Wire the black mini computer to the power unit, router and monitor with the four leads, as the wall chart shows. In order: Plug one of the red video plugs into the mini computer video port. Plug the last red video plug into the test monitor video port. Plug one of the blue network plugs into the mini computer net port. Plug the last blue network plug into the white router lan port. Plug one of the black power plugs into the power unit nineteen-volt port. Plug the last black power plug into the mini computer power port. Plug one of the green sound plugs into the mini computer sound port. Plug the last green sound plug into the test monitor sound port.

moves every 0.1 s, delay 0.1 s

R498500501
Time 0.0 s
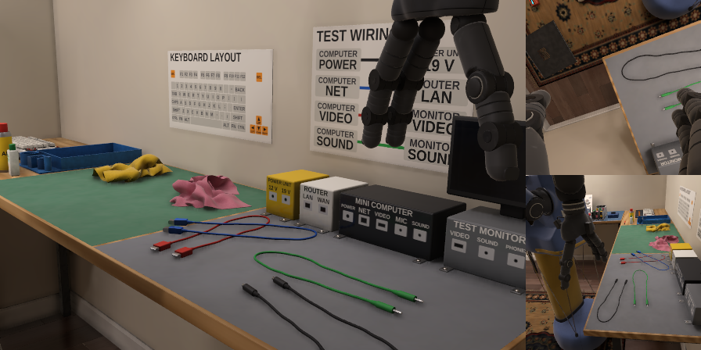C512 R541518379500600500469500595152t500408677i515590678m485590678e466398306

B499500503
B498499511
B495498523
R499500501 B493497535
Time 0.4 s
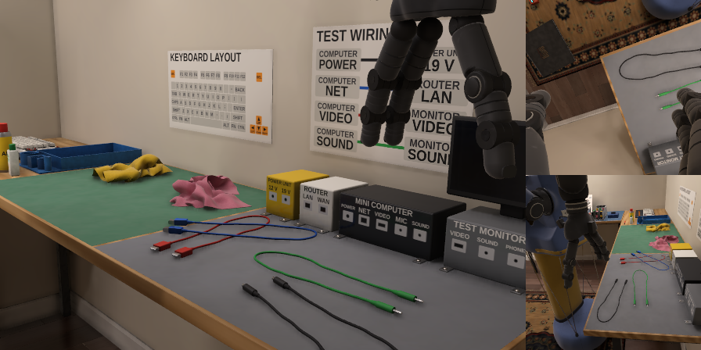C512 R542518383500600500467500594152t500408677i515590678m485590678e467399307

B491495546
B489494555
B487494564
B486493570
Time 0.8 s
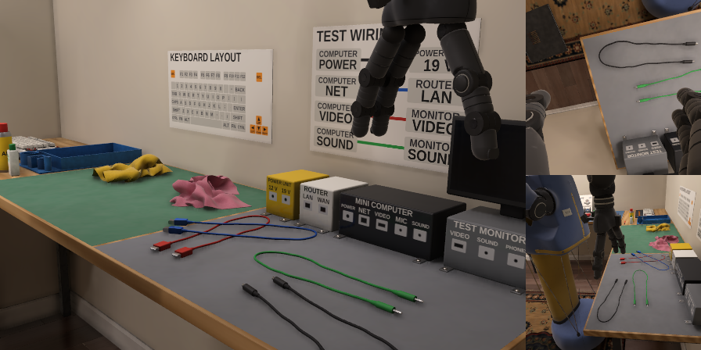C512 R545518406499600500454500589152t500408677i515590678m485590678e480398319

B485492576
B485492580
B484492581
B484492581
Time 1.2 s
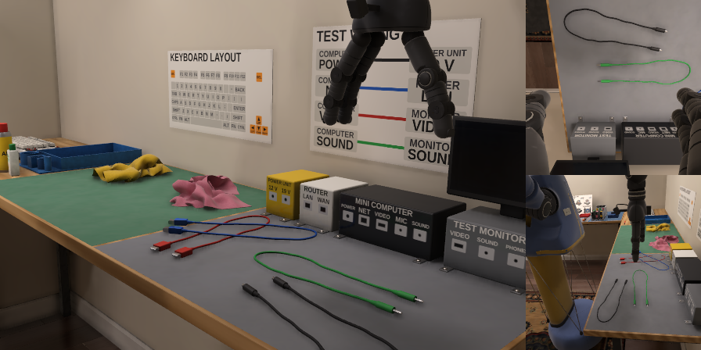C512 R543518443500600500435500576152t500408677i515590678m485590678e499398344

B484492580
B485492575
B486493570
B488494562
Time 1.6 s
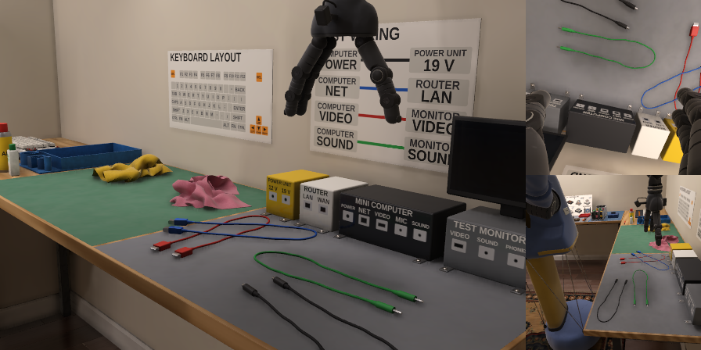C512 R532518480500600499420500560152t500408677i515590678m485590678e512398374

B489494555
B491495545
B493497533
B496498522
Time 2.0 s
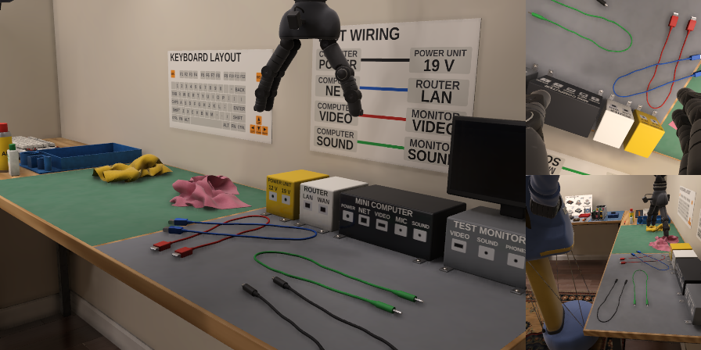C512 R521518502500600499412500547152t500408677i515590678m485590678e517398396

hold
hold
hold
hold
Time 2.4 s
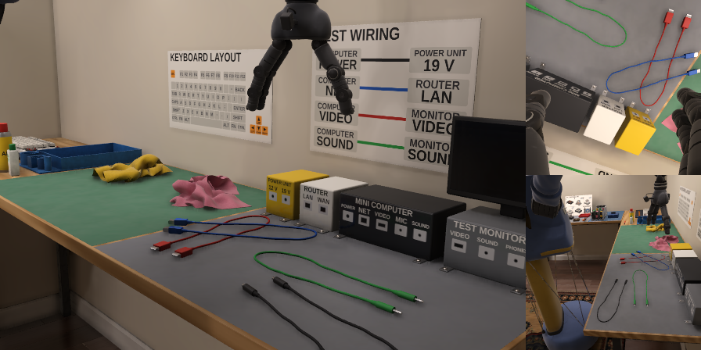C512 R519518506500600499411500545152t500408677i515590678m485590678e518398401

hold
hold
hold
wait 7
R495504498500494500500t500507500i500493500m500493500
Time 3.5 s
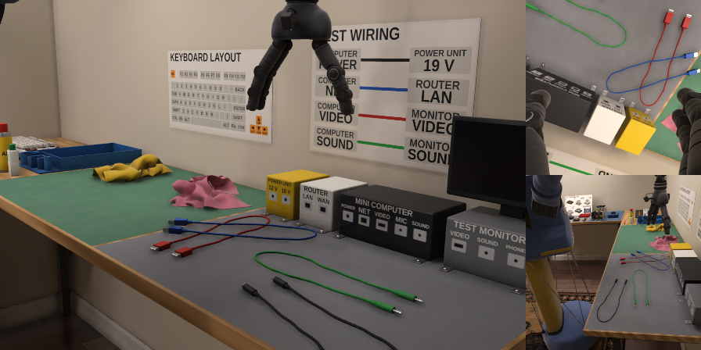C512 R519518506500600500411500545152t500408677i515590678m485590678e518399401

R491508497500487500500t500512500i500488500m500488500
R486513495500478500500t500511500i500489500m500489500
R482518494500470499500t500509499i500490499m500490499
R479520493500466499500t500507499i500489499m500489499
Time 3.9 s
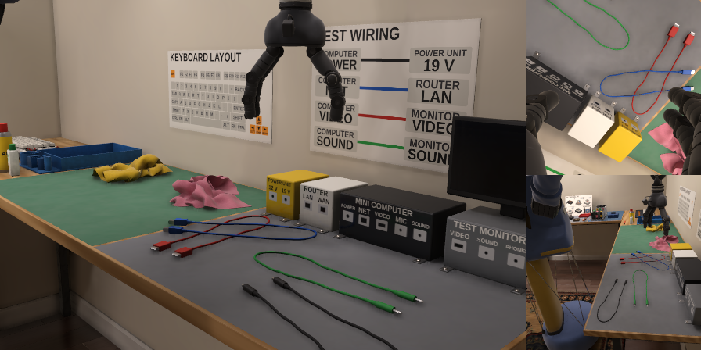C512 R515522504500600499403500523135t500420677i515578679m485578679e518398401

R478521494500465500500t500506500i500489500m500489500
R479521493500465500500t500506500i500488500m500488500
R479521493501465500500t500507500i500488500m500488500
R479520493501465501500t500508500i500488500m500488500
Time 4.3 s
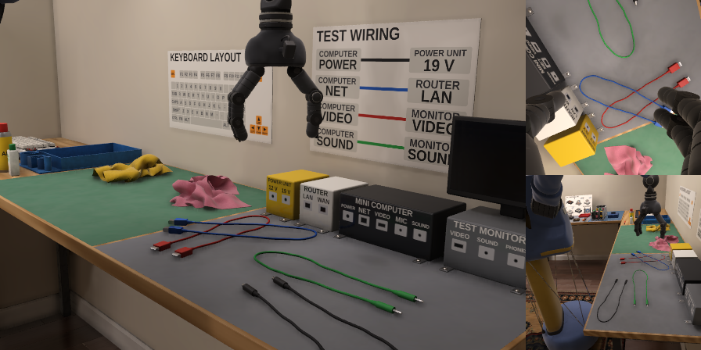C512 R506531502501600499404501472112t500429677i515563678m485563678e517398404

R479520493500466500500t500508500i500488500m500488500e504505503
R479520493500466500500t500509500i500488498m500488498e503504505
R479521493500465500500t500509500i500488493m500488493
R479521493500465500500t500510500i500488488m500488488
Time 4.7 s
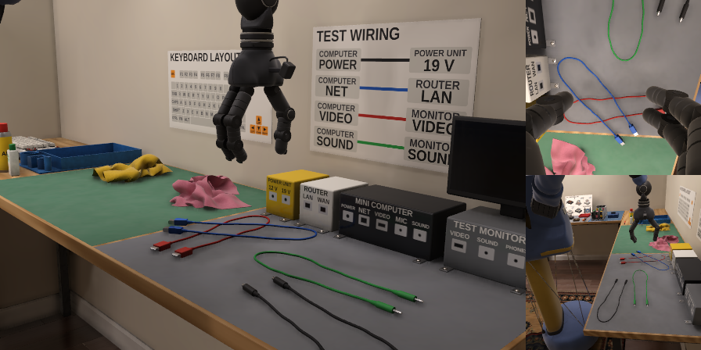C512 R498540499501600500430500428086t500439677i515548677m485548677e518399407

R479520493500466500500t500510500i500487485m500487485
R479520493500466501500t500510498i500489489m500489489
R479521493501465501500t500512490i500490494m500490494
R479521493501465500500t500512485i500492498m500492498
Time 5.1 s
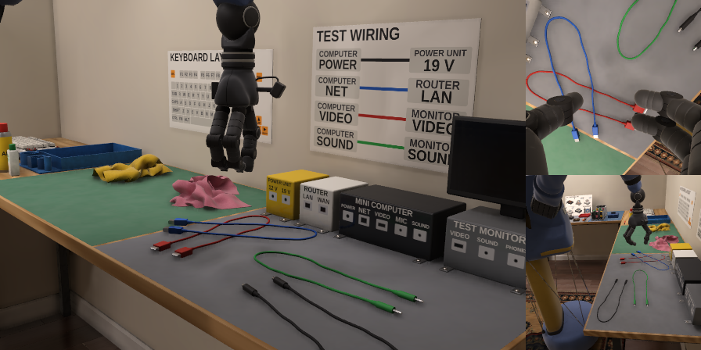C512 R490548497500600500474500404057t500452675i515532661m485532661e518400413

R479521493500465500500t500512485e510515507
R479521493500465500500t500510491i500497500m500497500e516524505
R480521493500465500500t500508496e513520506
R480520493500466500500t500506499
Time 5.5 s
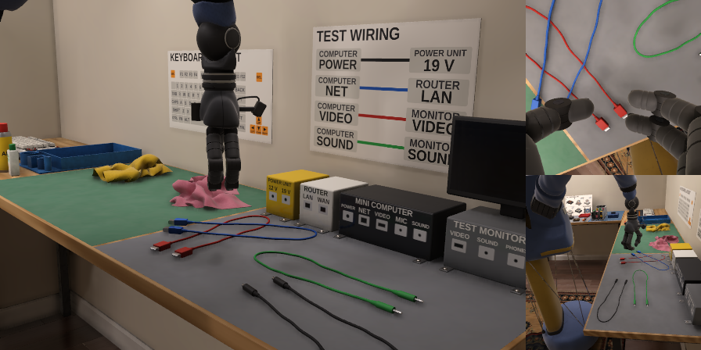C512 R481557494500600500525500403035t500468659i515525660m485525660e522405418

R478520494500466500500t500505500
R478521493500465500500
R479521493500466500500e505511514
R482519494501469501500e512523505
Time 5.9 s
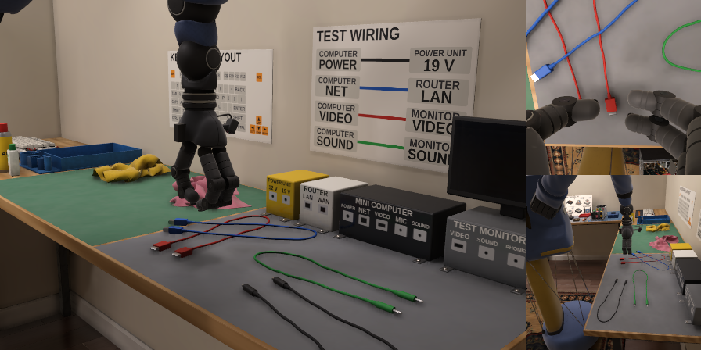C512 R473565492500600500569499427029t500473658i515525660m485525660e523409428

R484517494501473501500e513524502
R488512495500480500500e509514501
R491507497500487500500
R495503499500494500500
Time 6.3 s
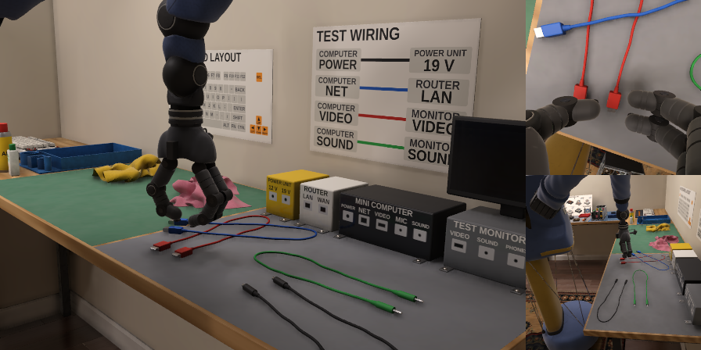C512 R467572490500600500590500456029t500474658i515525660m485525660e527417433

hold
R499501499
hold
hold
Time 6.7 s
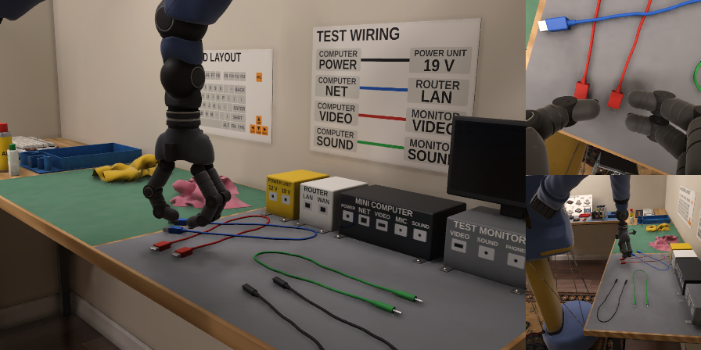C512 R467572490500600500591500459029t500474658i515525660m485525660e527417434

R498500500
R499505499499501500500
R500513498498503501500
R502521497497504501500
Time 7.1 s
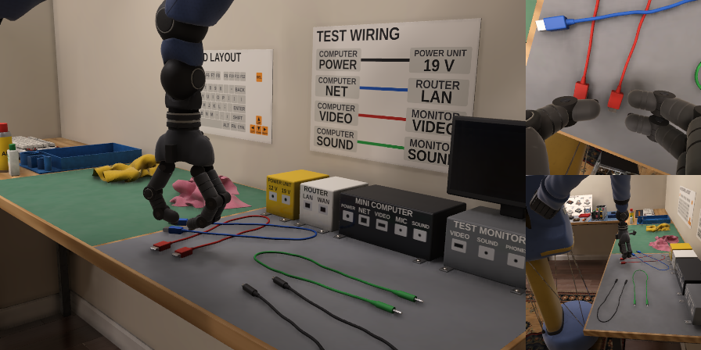C512 R467573490499600499591500458029t500474658i515525660m485525660e527418435

R502525498498503501500
R500523499499502501500
R499517499
R501510498i500499500m500499500
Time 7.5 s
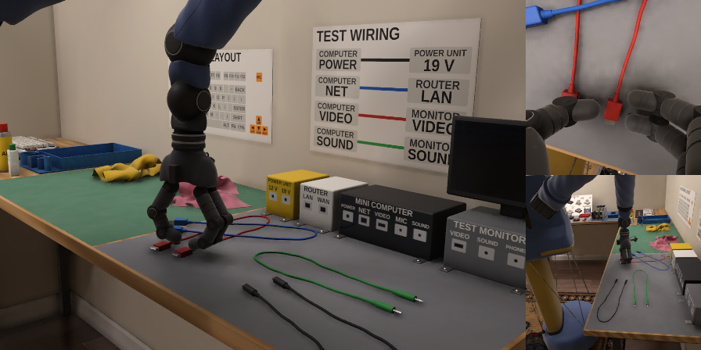C512 R468583489497600496589501454029t500474658i515525660m485525660e529424440

R503506496t500504498i500496498m500496498
R504504496t500501500i500499500m500499500
R503505496t500505498i500495498m500495498
R502505497t500510496i500492497m500492497
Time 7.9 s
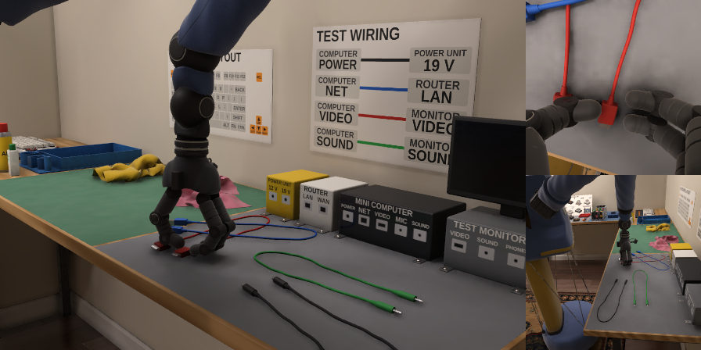C512 R469585488497600497589501454025t500475657i515523659m485523659e530427438

Rt500509497
Rt500508498i500493498m500493498
R499501500
R499501500t500508497i500495499m500491498
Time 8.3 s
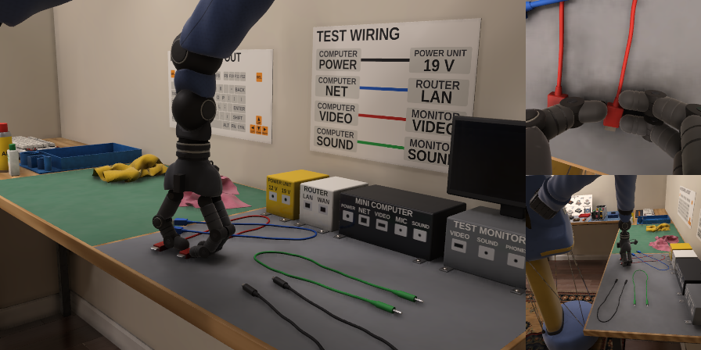C512 R469586487497600496589501454012t500482655i515515657m485518658e531427438

Rt500509496i500494498m500490497
Rt500510496i500493498m500489497
hold
R499501500i500493497m500488496
Rt500511495
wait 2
Ri500493497
Rt500508496i500495497m500491496
Rt500501499i500502500m500498499
Rt500495501i500507501m500503500
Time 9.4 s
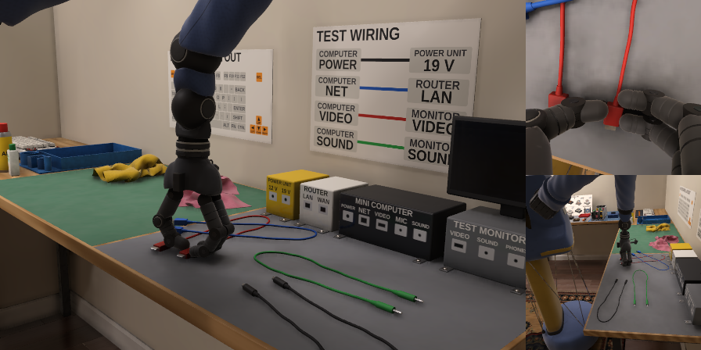C512 R469585487497600496589501454011t500483657i515514659m485518659e531427438

Rt500493502i500509502m500505501
Rt500493502
Rt500497501i500503501
hold
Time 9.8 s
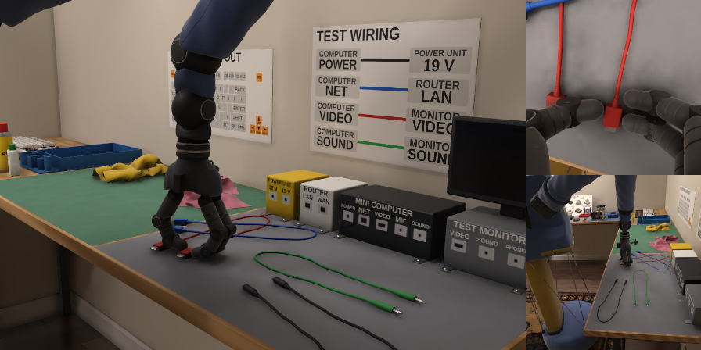C512 R470586488497600496589501454022t500477658i515521659m485522660e531427438

Ri500502501
R500502498
R502505498t500504500i500498500m500497500
R502505498499500500500t500506500i500496501m500495500
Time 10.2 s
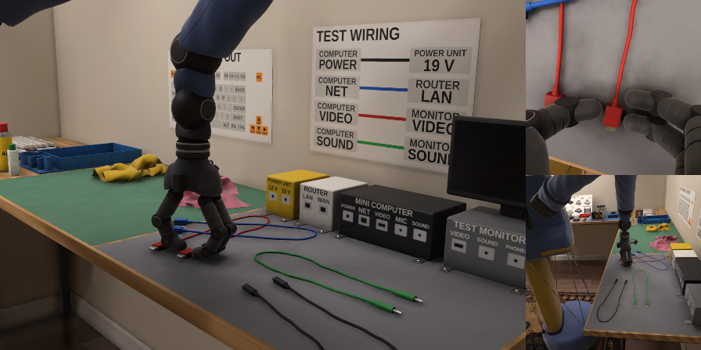C512 R470586487497600497589501454024t500476659i515522660m485523660e531427438

hold
Ri500497501m500495500
Rt500497500i500497501m500501500
Ri500496501m500501500
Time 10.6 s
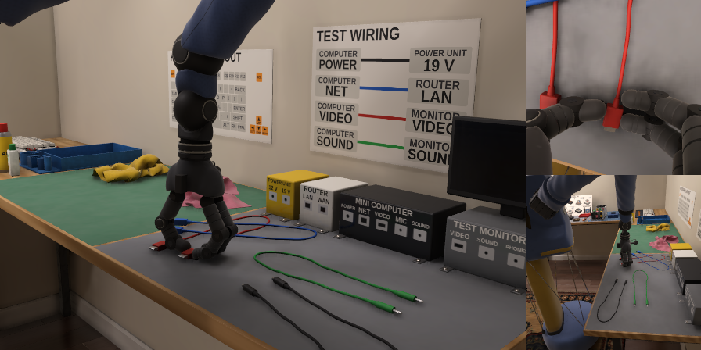C512 R471586487497600496589500454015t500481658i515518659m485519660e531427438

Rt500497501
Ri500497502
Ri500497502
Ri500497502
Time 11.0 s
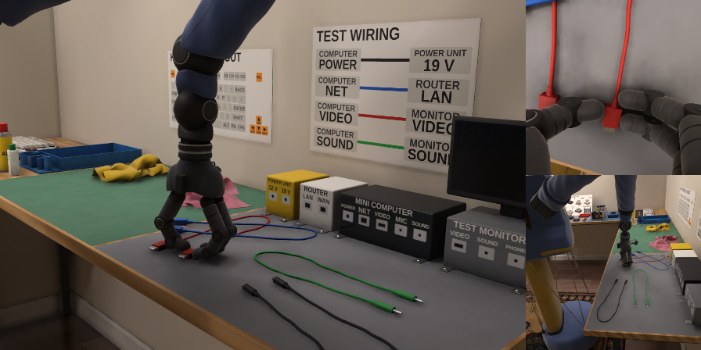C512 R471586487498600496589500454015t500479658i515514658m485519659e531427438

Ri500497502
Ri500497502
Rt500502500i500501501m500499500
Rt500507498i500497499m500495498
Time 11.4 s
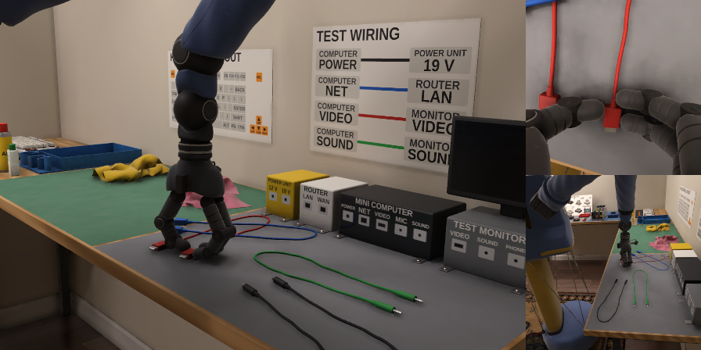C512 R471586487498600496589500454014t500479658i515511659m485519660e531427438

Rt500512495i500493497m500491496
Rt500513494i500491496m500490495
hold
Rm500490496
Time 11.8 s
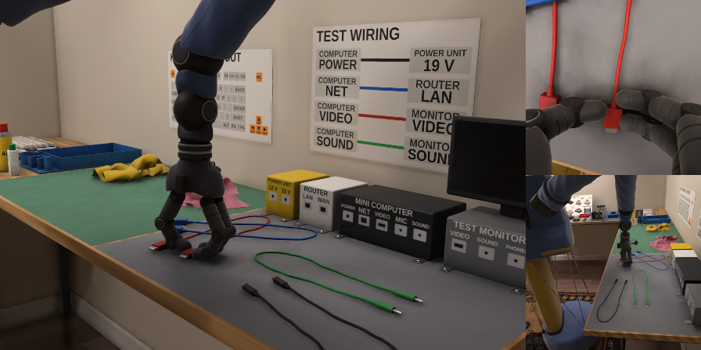C512 R471586487498600496589500454011t500482657i515512658m485518659e531427438

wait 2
R498501499t500514493i500489496m500487495
R498498499t500518489i500485493m500484492
R498493499t500519488i500484492m500483491
R500489500500502500500t500520488m500482491
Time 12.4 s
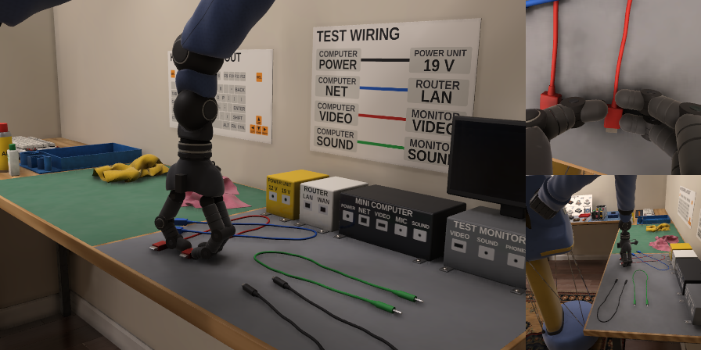C512 R470585487497600496589500454010t500482658i515511659m485518659e531427438

R505484500500510500500
R511481499500520500500i500484491
R518482499500529499500
R523487499500534499500
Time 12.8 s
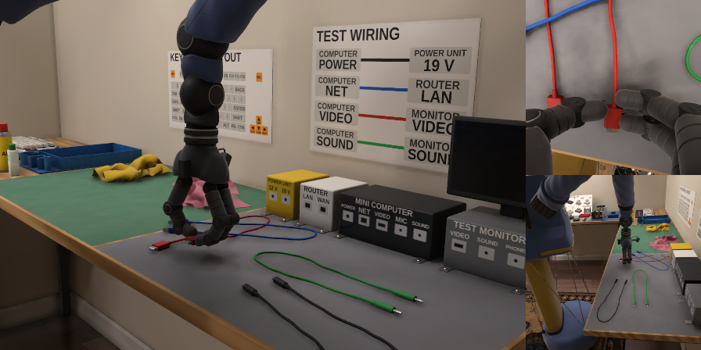C512 R474578487496600497578501438009t500482658i515511659m485518660e531423430

R526492500499536500500
R526495500499536500500e508508463
R527496500499536499500
R527497499500536499500
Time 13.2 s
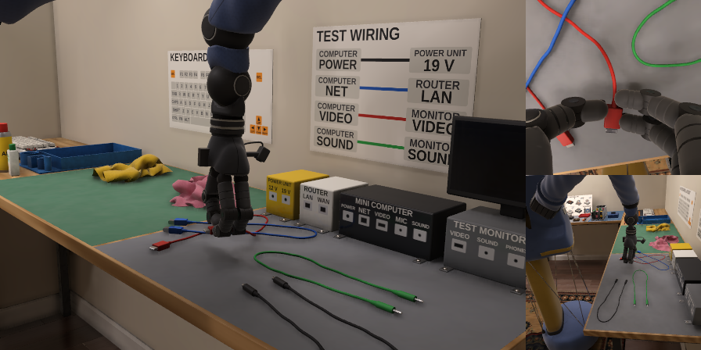C512 R485575486495600498536500407009t500482658i515511659m485518660e533425416

R526498499500536499500
R526499499499536499500
R528500500499537499500
R527500500500536499500
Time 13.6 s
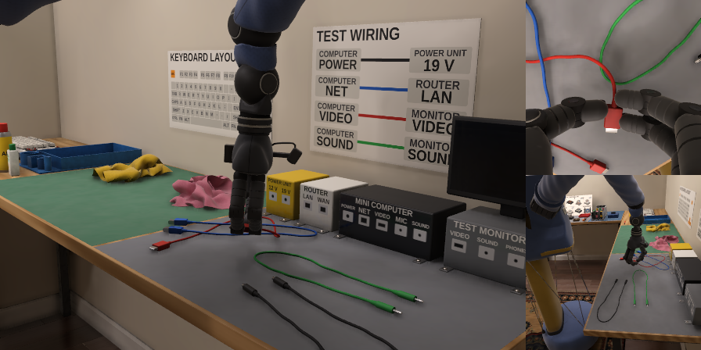C512 R497574486495600500484499401009t500482658i515511659m485518660e535429404

R527500499500536499500e505514473
R527500498499537500500e505515476
R527500500499537500500
R527500500499536499500
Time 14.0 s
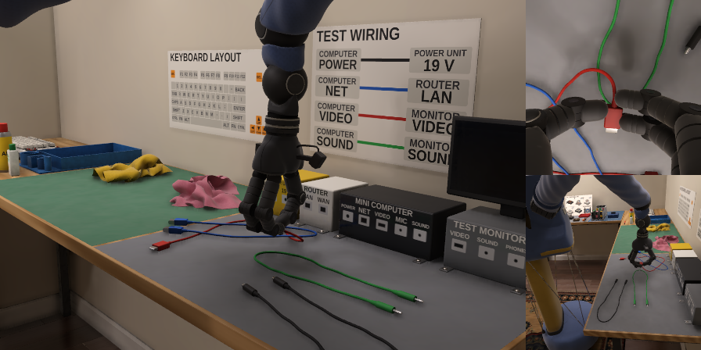C512 R509574486495600502436498423009t500482658i515511659m485518660e537434394

R527501500500536499500
R527501499500536500500
R527501499500536500500
R527500499499537500500e502512486
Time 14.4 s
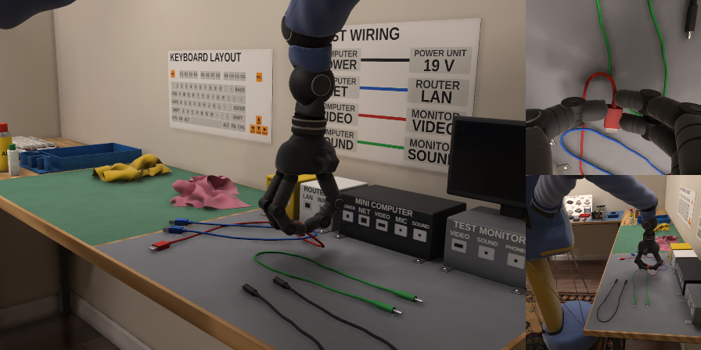C512 R521574485496600503406497466009t500482658i515511659m485518660e538439388

R527500500499537500500e502512488
R527501500500536500500
R527502500500536499500
R526502500500536499500
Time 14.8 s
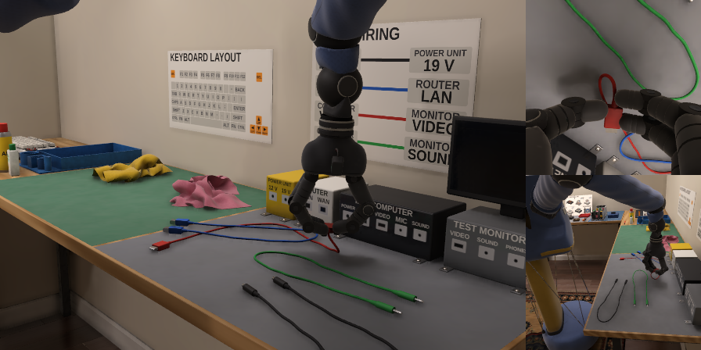C512 R533574485497600504402496518009t500482658i515511659m485518660e539444383

R526503503500537500500
R525503505500535500500
R522504508500525500500
R517504509500515499500
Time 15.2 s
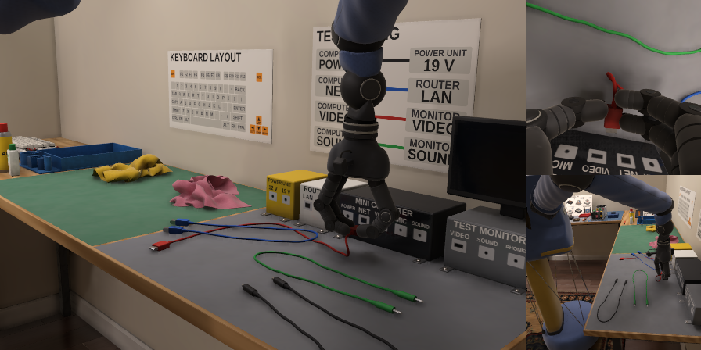C512 R544576486499600505423496564009t500482658i515511659m485518660e539446383

R511504508500507499500
R506502506
R503501503
hold
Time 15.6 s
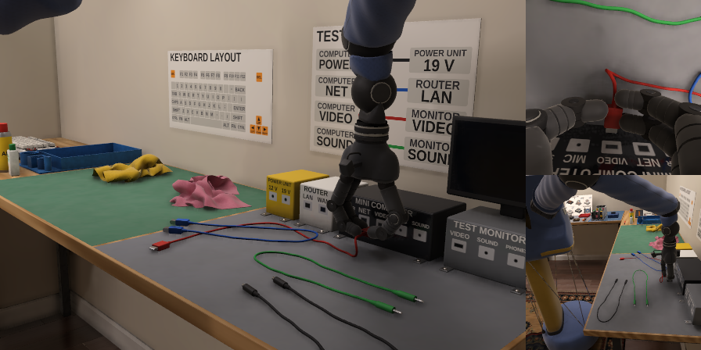C512 R549577489500600505430497571009t500482658i515511659m485518660e540445388

hold
hold
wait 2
R497500500
hold
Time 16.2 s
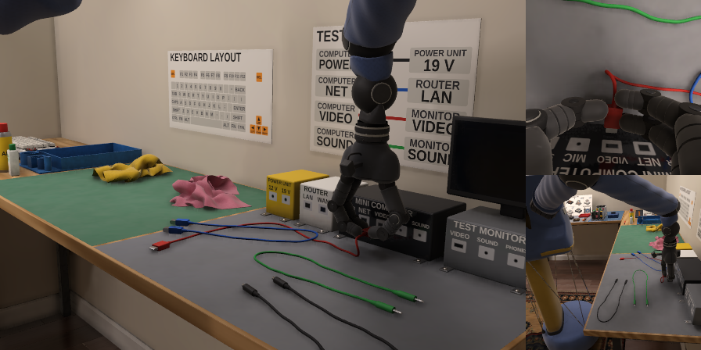C512 R549577489500600505430497571009t500482658i515511659m485518660e540445388

hold
hold
R500499500
R501498502498501501500
R502497504
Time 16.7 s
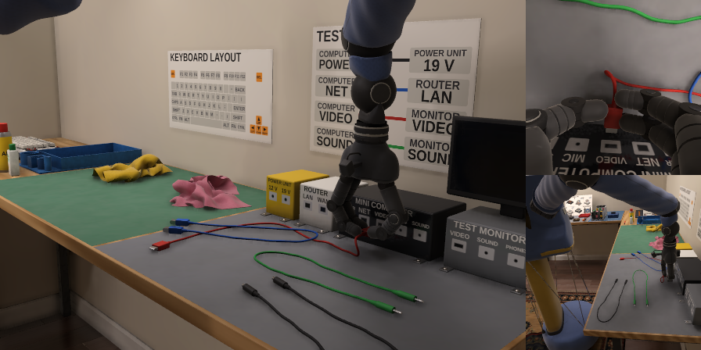C512 R549577490500600505430497571009t500482658i515511659m485518660e540445388

R502497505497501501500
R503497504497501501500
R503498504e500497511
R503499503499500501500e501502505
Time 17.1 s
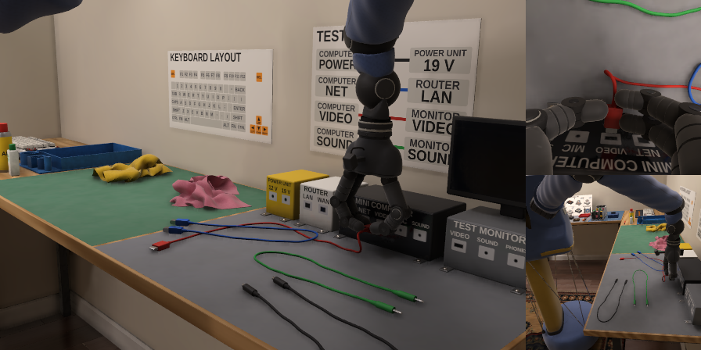C512 R551576492498600500431499572009t500482658i515511659m485518660e539442394

R503499503e500500504
R503500504
R502500504
R503500504
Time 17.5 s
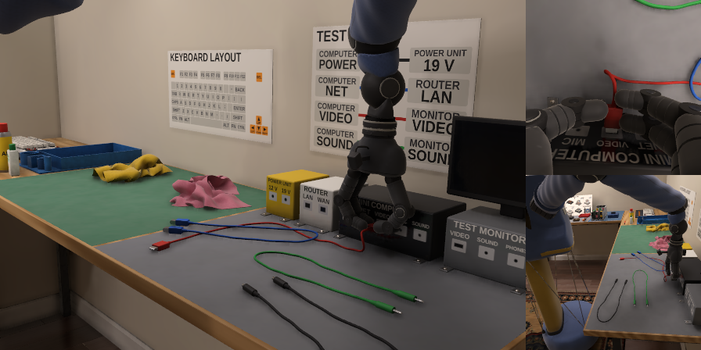C512 R552576493497600500431498572009t500482658i515511659m485518660e540442397

R504500504
R504500504
R505499505
R506499506
